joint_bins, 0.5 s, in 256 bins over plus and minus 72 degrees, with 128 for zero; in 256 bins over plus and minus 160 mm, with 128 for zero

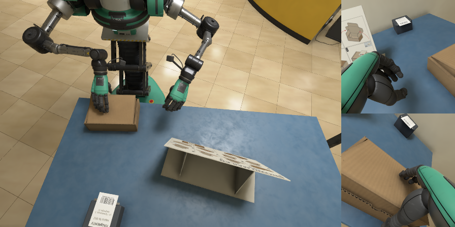R joints 76 31 -79 110 33 -85 76, 517 -22 881, 6 0 -100, 100 1 6, 96, tips 15 -12 123, 21 109 123, 4 111 124, -12 107 122, -28 105 102. L joints 42 66 -31 101 84 -52 18, 561 266 932, 2 -44 -90, -98 15 -9, 22, tips 15 -28 125, 21 -65 125, 4 -65 125, -12 -66 122, -28 -67 110. Torso joints 228. Base. Camera 1045 259 1631, -52 4 -85, 0 100 4

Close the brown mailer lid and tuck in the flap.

128 127 128 123 135 128 125 241 128 128 128 128 124 129 128 124 128 128 128 128 128 128 128 128 128 128 128 128 128 128 58 128 128 128 128 128 128 128 128 128 128 128 128 128 128 128 128 128 128 128
